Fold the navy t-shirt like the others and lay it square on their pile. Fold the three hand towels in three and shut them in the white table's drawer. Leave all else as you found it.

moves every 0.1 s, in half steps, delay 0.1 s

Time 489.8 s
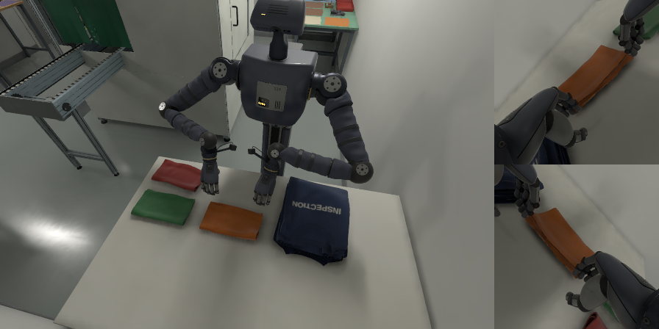C549 R463720408502600507499507400035t515522624i521572625m504572625r488572622l472575609e407671488 L513719394502600507547493588036t515479624i521428625m504428626r488428621l472425609e600669385

R446450521496506501500 L503460490493504503500
R433440528494508500500 L505450490491506504500
R434444529496506500500 L505454490491506504500
R435446531496506501500 L505456490491504504500
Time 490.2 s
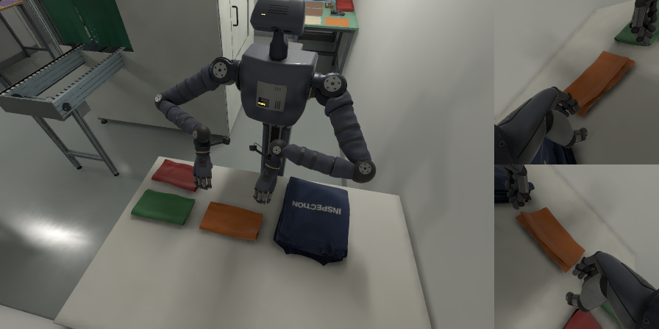C549 R454711411501600504496504400035t515522624i521572625m504572625r488572622l472575609e402663496 L513713392500600503549498587036t515479624i521428625m504428626r488427621l472425609e602666383

R436448529496506501500 L505458490491504504500
R437452531496508501500 L505462490493504503500
R437456531496508501500 L503466490493504503500e507478491
R437458532496504501500 L503466490493504503500
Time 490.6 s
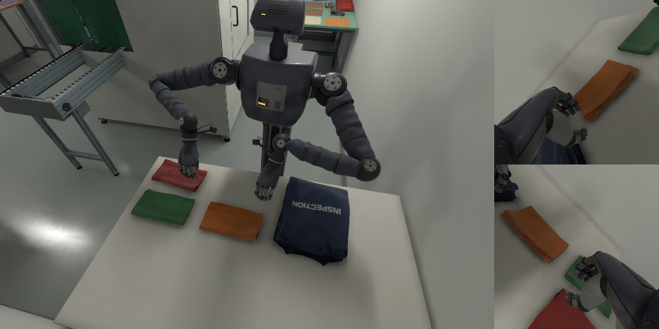C549 R440700418500600501491501400035t515522624i521572625m504572625r488572622l472575609e397645509 L514704390497600496552504585036t515479624i521428625m504428626r488427621l472425609e604662382

R438460534496500500500 L503468492493504505500
R438462534496500500500 L503470492493504505500
R439462536496500500500 L505472492493504505500
R440464538496500501500e531412554 L503474490493504505500
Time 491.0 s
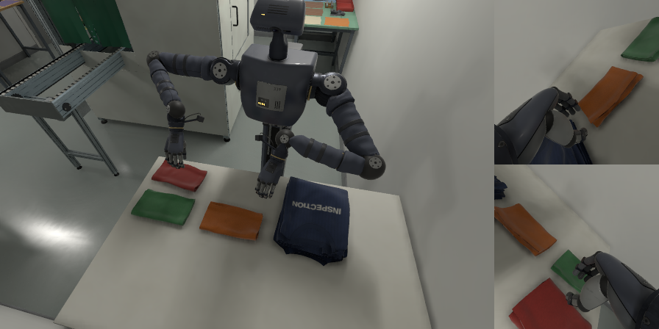C549 R427692425500600498489498401035t515522624i521572625m504572625r488572622l472575609e399625522 L514697387494599491554511583036t515479624i521428625m504428626r488427621l472425609e606658381

R438466541496500501500 L503476490493504505500
R438468541496500500500 L503476492495504504500
R441472542496500500500 L503478492495504504500
R441474542496500500500 L503480492493504505500
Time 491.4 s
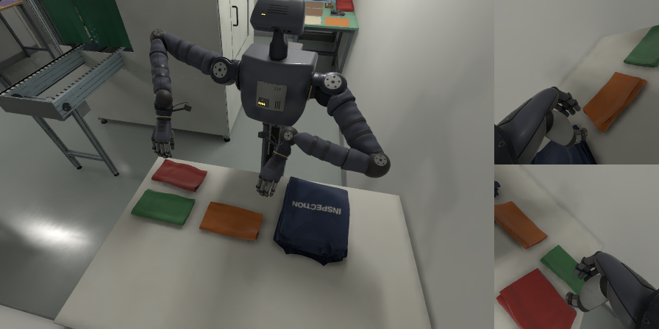C549 R414684433500600495490495401035t515522624i521572625m504572625r488572622l472575609e406606533 L515691385491599487556516581036t515479624i521428625m504428626r488427621l472425609e609656381

R445476540496500501500 L503484492493502505500
R464484524496502501500 L502490495496502501500
hold
R498500501 L500500500500500500500
